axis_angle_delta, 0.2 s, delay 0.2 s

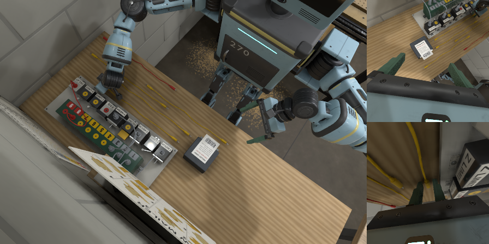R 511 -517 16, 2 -54 -84, 100 3 0, 25. L 384 154 331, 42 -42 -81, -72 -70 -1, 110. Base. Camera 775 92 1140, -30 -14 -94, -60 79 7

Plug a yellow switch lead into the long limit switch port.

right position: 0.0 0.0 -0.4; gripper: 0.0
left position: 0.1 -0.1 0.0
base: 0.0 0.0 0.0
